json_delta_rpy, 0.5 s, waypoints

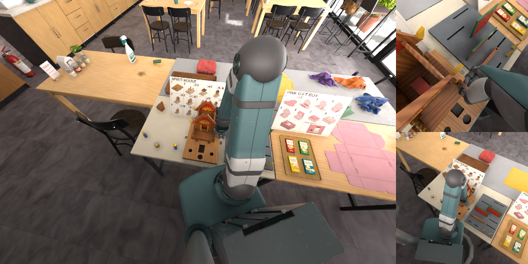R 399 -61 139, 38 51 -77, -24 -75 -61, 2, tips 19 60 114, 22 76 99, 5 78 105. Base. Head -17 58. Camera 6 153 864, 51 -15 -85, -29 -96 0

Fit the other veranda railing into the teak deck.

{"arm": {"position": {"x": -0.2, "y": -0.1, "z": -6.6}, "rotation": {"roll": -0.3, "pitch": 0.0, "yaw": 0.4}, "grip": 0.00, "thumb": {"thumb_x": 1.3, "thumb_y": 13.3, "thumb_z": -9.9}, "index": {"index_x": 0.0, "index_y": -2.6, "index_z": -0.2}, "middle": {"middle_x": 0.1, "middle_y": -3.5, "middle_z": -0.1}}}
